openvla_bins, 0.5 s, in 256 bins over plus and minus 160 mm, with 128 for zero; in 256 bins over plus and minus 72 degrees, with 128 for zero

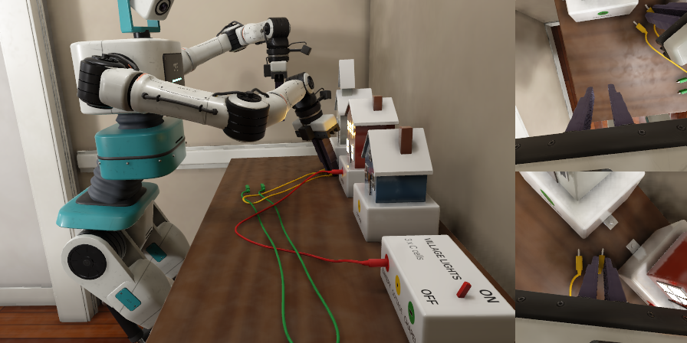R 211 -2 1173, 40 84 36, 55 9 -83, 11. L 70 -171 1295, 5 96 28, -4 28 -96, 28. Base. Camera 352, -5 -96 -28

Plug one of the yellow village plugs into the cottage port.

110 107 121 128 129 128 1 128 128 128 128 128 128 56 128 128 128
